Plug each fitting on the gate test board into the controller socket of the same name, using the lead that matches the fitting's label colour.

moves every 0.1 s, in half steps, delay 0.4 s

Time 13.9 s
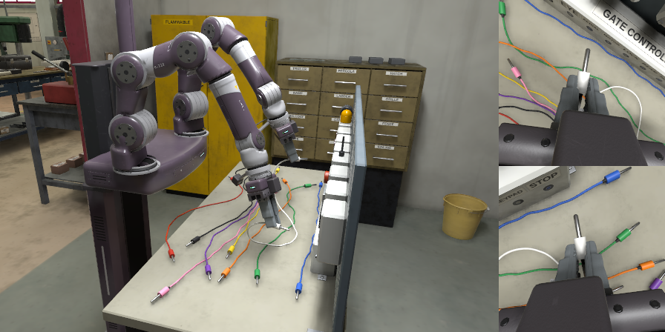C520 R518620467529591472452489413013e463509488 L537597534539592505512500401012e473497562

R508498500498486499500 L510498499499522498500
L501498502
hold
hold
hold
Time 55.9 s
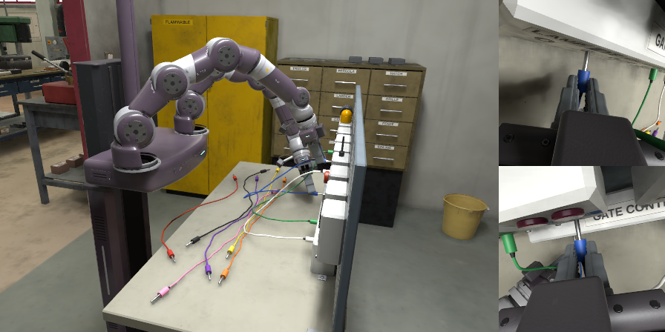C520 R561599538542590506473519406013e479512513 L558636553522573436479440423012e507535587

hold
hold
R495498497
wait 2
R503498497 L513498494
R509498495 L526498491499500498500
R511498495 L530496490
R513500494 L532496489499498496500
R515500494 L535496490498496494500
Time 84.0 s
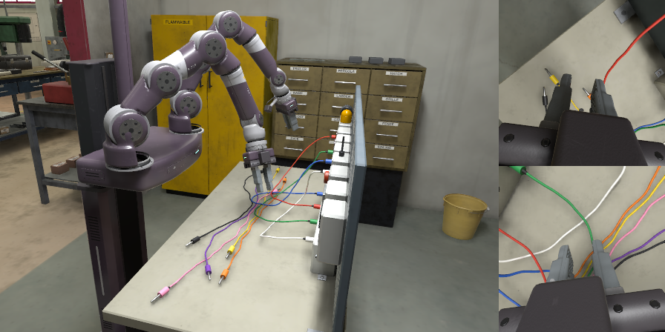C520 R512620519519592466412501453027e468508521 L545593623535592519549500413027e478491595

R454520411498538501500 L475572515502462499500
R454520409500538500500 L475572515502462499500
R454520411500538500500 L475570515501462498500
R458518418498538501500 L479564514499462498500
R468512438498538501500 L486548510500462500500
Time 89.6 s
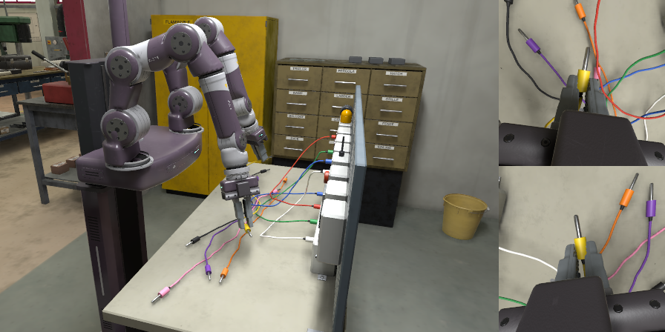C520 R498622467517595472406508468013e460504486 L513613581536591519563491423013e463497576

R505498495516484500500 L499486436496514499500
R503498497515486496500 L497488445496512499500
R506496498515486494500 L498488447496512499500
R506498498514488490500 L497490451498512501500
R506498498511488487500e494502487 L497490453498512501500e510492476
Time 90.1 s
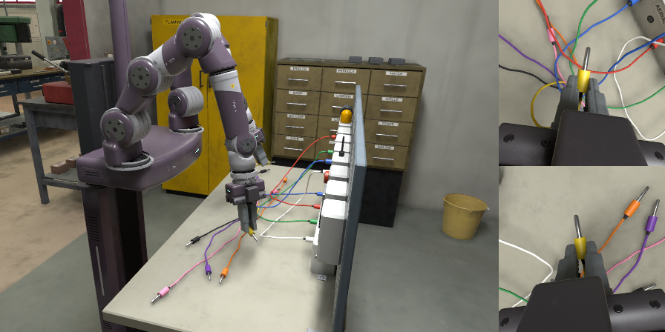C520 R500622464511598486414502450013e468501478 L512608555542591505546484413013e460495569

R507496496509488487500 L499490452498512499500
R507498494508488485500 L499490451498512499500
R510500491503486481500 L496484433496514499500
R510500491497484476500 L497480414494518500500
R509502489494482479500 L498480403496522499500
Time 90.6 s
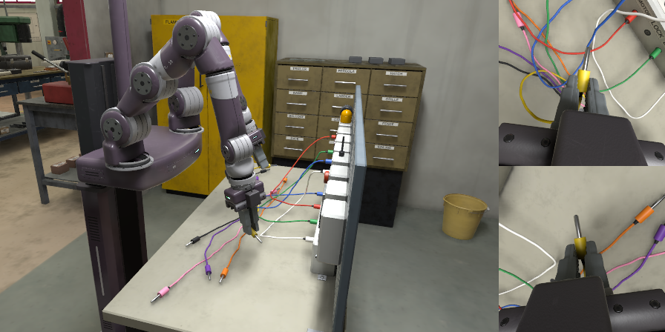C520 R502622462518598500421515440013e467500471 L512605539543590498534482408013e461493564

R507504488493482483500 L498478403496524499500
R507504490494482485500 L500480404494522500500
R512502490496482487500 L505482405494522500500
R520504488496482487500 L521486413494522500500
R529506486496484487500 L541492422494522500500
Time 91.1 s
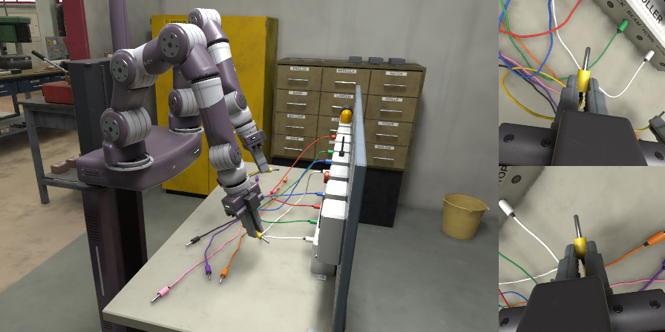C520 R504623459534594505434528430013e459505469 L512601518542590489520479404013e463492555

R539506483498484486500 L559500428494524500500
R543508482499482488500 L571504435494524500500
R545506483502480491500 L574504438494522500500
R541504484503480495500 L569502443493522498500
R530502488503480497500 L551500461493522498500
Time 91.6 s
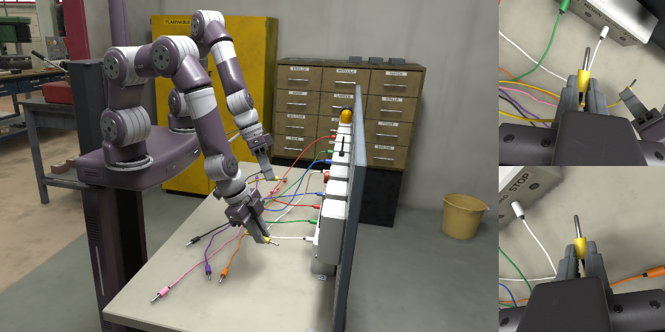C520 R509625456544589508449532420013e456512467 L515598495539589478502475403013e467494545

R517500493503480497500 L531500479496520499500
R506498498504488499500 L514498492496512499500
R498498501502496499500
L499498504500502500500
hold
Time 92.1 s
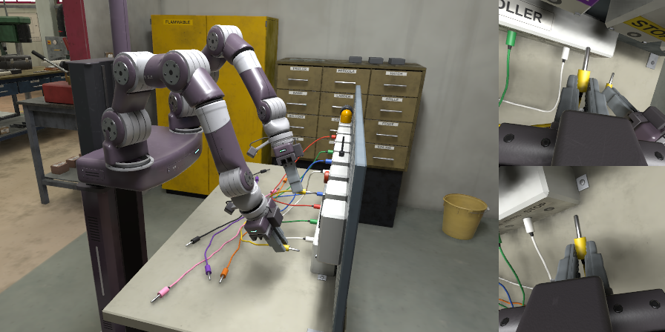C520 R522627450548585520469538413013e462518459 L534600476532588465479470407013e480504538

hold
hold
hold
R499496504
R500496508 L497498505
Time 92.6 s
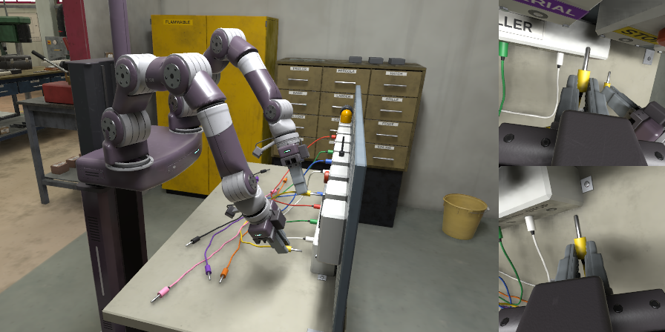C520 R522627450548584524474539412013e463520457 L536600475530587462474469409013e482506538

hold
hold
hold
R507504519 L496492485501500502500
R517514537 L493488467501500504500
R520522548 L493490460
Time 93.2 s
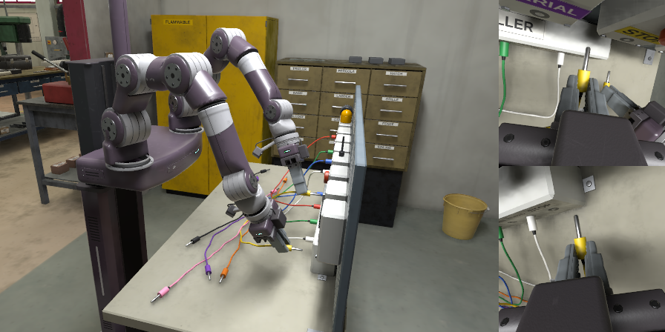C520 R523627451548585524474539412013e463519458 L536600475530587462474469409013e482506538

R520528550 L495494460
R521526540 L497494466
R518520526500498500500 L502496479
R514510513 L506498490
R511502503 L507496496
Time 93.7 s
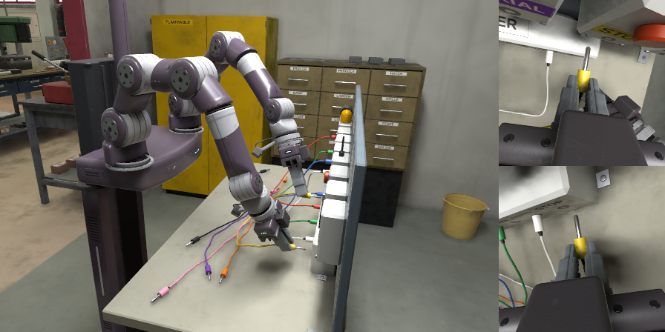C520 R526631457548585524474539412013e466522461 L535599469528588463474469408013e482508535

R508496500 L508498500
R508496500 L510498499
R508498500 L510496499
R508498498 L508496500
R506498498 L504498501
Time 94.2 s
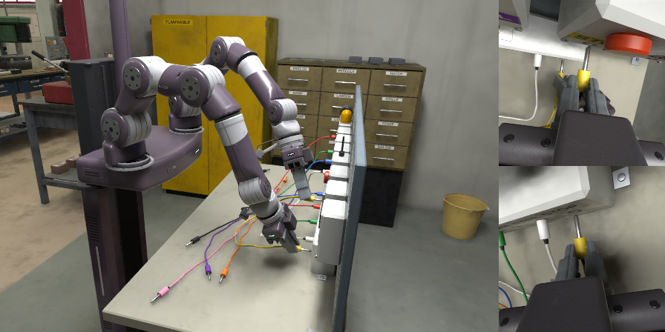C520 R531636463547585524475539411013e470527464 L537599463528588462474469408013e482512532

hold
hold
R508498500 L513498501
R518498497500502500500 L524498497
R518498497 L526498497498498499500
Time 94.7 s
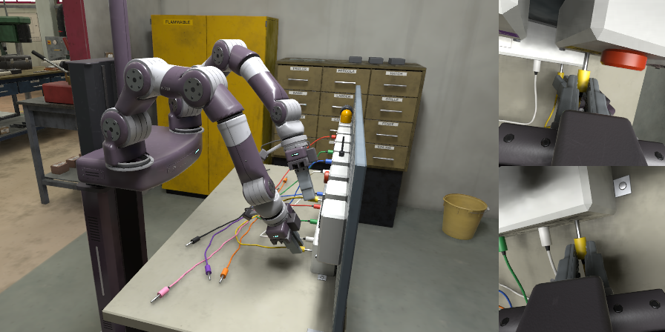C520 R533636462547585524475539411013e472527464 L539599462528588462474469408013e483513531

R519498495 L530498496
R521498494 L532496495498498494500
R523500494 L536496494
R525500493 L540496493
R525500493 L545494491
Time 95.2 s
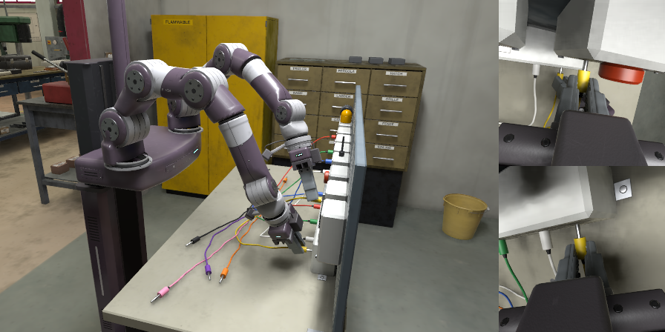C520 R534636462547585525475539412013e473528464 L541599462527589462474469409013e486516531

R527500492497502497500 L548492493495496491500
R531500491 L550490492
L548490493
R529500492498504494500
hold
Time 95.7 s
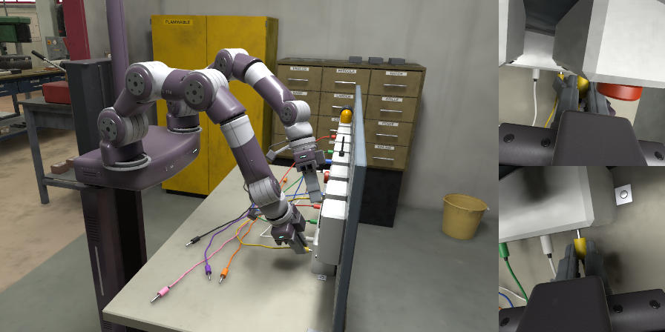C520 R536636461546585525475540412013e475529463 L544600461526589463474470408013e488520530

hold
hold
R535498490 L536492496495496491500
R539496489 L538494494495494489500
R542496488 L540496493
